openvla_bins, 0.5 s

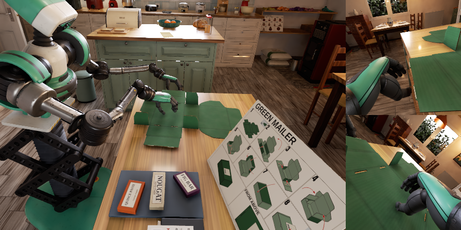R -25 -25 1134, 27 76 59, 91 -41 11, 38, tips 15 21 124, 21 74 125, 4 75 125, -12 75 122, -28 77 109. L 16 -145 1425, 24 97 2, -97 24 -1, 39, tips 15 -20 125, 21 -74 125, 4 -74 125, -12 -75 122, -27 -77 109. Base. Camera 1400, 3 -85 -52

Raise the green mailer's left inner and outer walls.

128 129 128 128 128 128 126 128 127 128 128 128 128 128 128 128 128 128 128 128 128 128 123 109 75 115 127 128 105 128 128 128 128 128 128 128 128 128 128 128 128 128 128 128 128 128 128
